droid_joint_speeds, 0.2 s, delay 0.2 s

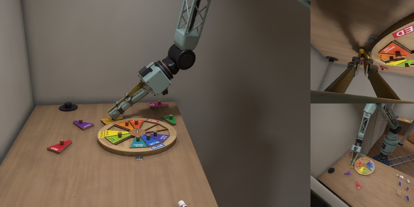R joints -10 50 115 -52 -43 14, 874 332 42, 49 63 -61, -79 61 0, 13. Torso joints 143. Base. Camera -56 1311 577, 56 -75 -35, -80 -60 0

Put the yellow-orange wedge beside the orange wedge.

[-0.01, -0.10, 0.03, -0.02, 0.05, 0.07, 1.00, 0.000, 0.000, 0.000, 0.00]
